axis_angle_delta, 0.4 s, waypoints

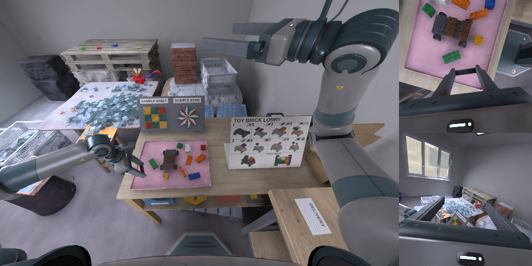R 552 -59 630, 64 76 -7, 77 -64 9, 128. L 465 303 69, 12 -26 -96, -90 -43 0, 63. Head 0 47. Camera 134 2 711, 68 0 -73, 0 -100 0

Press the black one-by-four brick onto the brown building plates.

right position: 0.0 -0.1 0.0; rotation: 0.85 -0.40 0.35 0.1
left position: 5.7 -5.8 2.7; rotation: 0.00 -0.01 1.00 37.2; gripper: 5.3
